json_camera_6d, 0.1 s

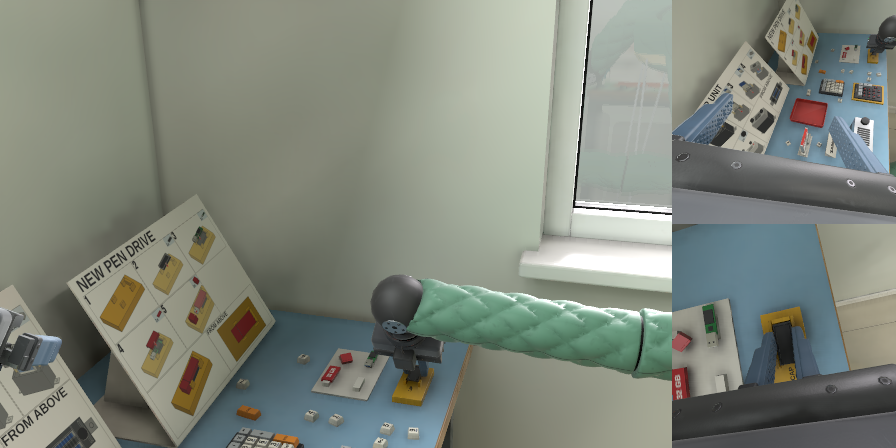R 137 245 1313, 20 60 77, 95 9 -31, 19. L -291 81 624, -7 17 98, 94 35 1, 110. Camera 727, -3 -94 -35
{"right": {"position": [0.137, 0.245, 1.313], "rotation": [0.252, -0.794, 0.554, 0.948, 0.087, -0.307], "gripper": 0.019}, "left": {"position": [-0.291, 0.081, 0.624], "rotation": [0.339, -0.923, 0.184, 0.938, 0.346, 0.010], "gripper": 0.110}}

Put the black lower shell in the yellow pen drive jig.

{"right": {"position": [0.136, 0.247, 1.312], "rotation": [0.252, -0.793, 0.554, 0.948, 0.086, -0.308], "gripper": 0.011}, "left": {"position": [-0.291, 0.081, 0.624], "rotation": [0.340, -0.923, 0.184, 0.938, 0.347, 0.010], "gripper": 0.110}}
